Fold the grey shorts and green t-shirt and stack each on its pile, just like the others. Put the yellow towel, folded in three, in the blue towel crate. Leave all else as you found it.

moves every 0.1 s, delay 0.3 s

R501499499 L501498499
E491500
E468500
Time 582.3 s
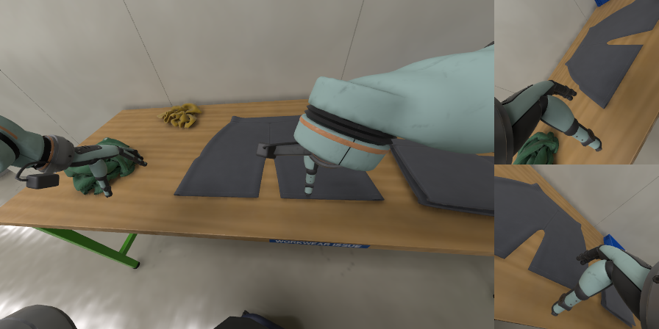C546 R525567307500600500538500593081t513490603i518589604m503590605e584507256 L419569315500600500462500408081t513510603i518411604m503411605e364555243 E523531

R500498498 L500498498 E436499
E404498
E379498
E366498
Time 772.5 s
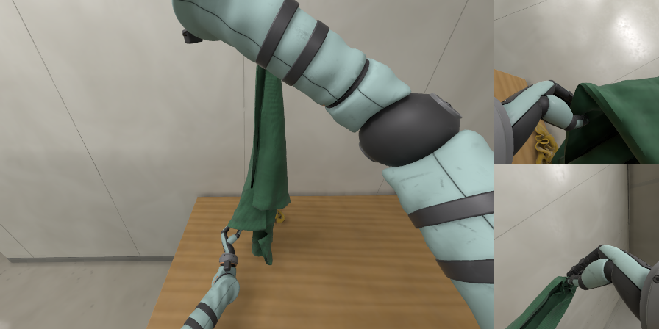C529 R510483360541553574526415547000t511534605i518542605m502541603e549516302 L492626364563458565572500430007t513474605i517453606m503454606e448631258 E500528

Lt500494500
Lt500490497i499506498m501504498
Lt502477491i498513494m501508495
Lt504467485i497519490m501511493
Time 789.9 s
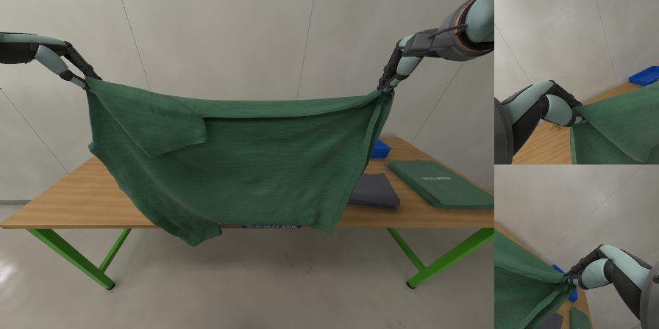C536 R568517340508589545514454588000t511535604i518542605m502541604e618529270 L427517338546583531502533406000t512471606i518459605m504461606e373538259 E500528

R500520498e502522505 L500520498e498521502
R500516499e501519505 L500516499e499518502
R501516498e501518504 L500515498e499518502
R501518497e501520504 L500517497e499519501
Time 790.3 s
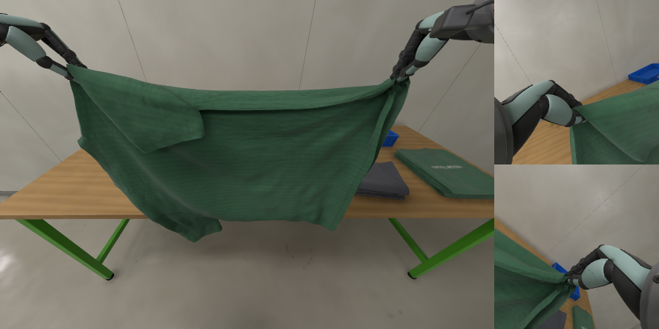C539 R568515334508589545514454588000t511535604i518542605m502541604e619527265 L427515332546583531502533406000t512471606i518459605m504461606e372535252 E500528

R501516497e500520505 L501516497e499519502
R500513498e499520508 L500512497501500500500e500521506
R500508498e499515506 L500508497e500517506
R501504497501500500500e500509502 L500504497e500509503
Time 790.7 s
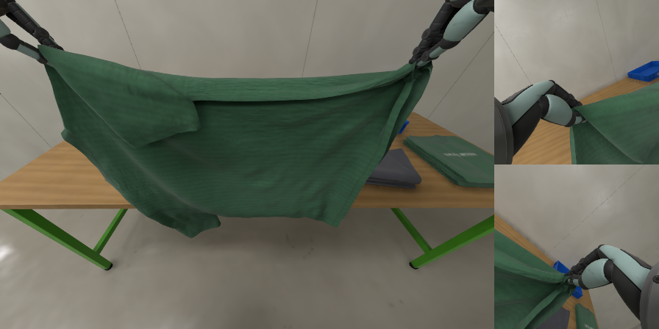C542 R569512327508589545514454588000t511535604i518542605m502541604e619524260 L427512325546583531502533406000t512471606i518459605m503461606e371532246 E500528

R501500496 L500500496
R500499496
hold
R500501500
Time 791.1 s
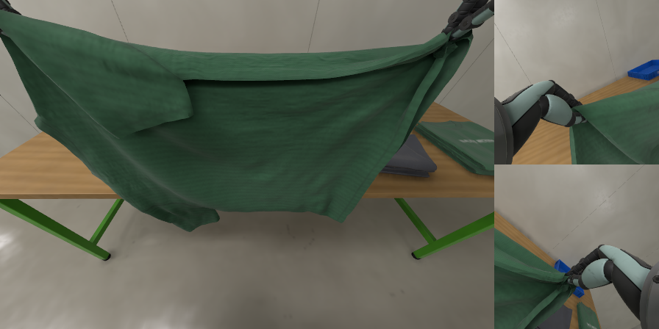C544 R569506321508589546514454588000t511535604i518542605m502541604e619520256 L427507319546583531502534406000t512471606i518459605m504461606e371529241 E500528

hold
hold
hold
hold
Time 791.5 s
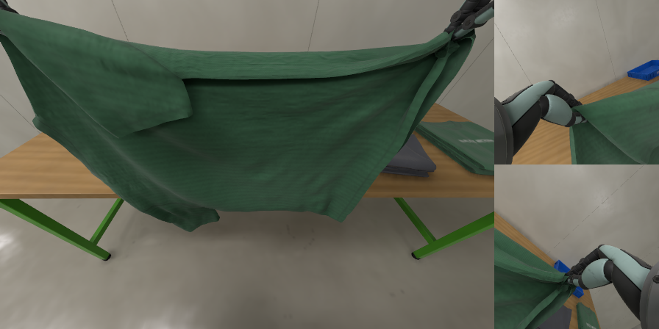C544 R568506320508588546514453587000t511535604i518542605m502541604e619520256 L427506318546583532502534406000t512471606i518459605m504461606e371528241 E500528

R500505499499500500500 L500506499
R500511500497500501500 L499515500499500501500
R500516501496500501500 L498523501498501501500
R499520501495499501500 L498528502498501501500
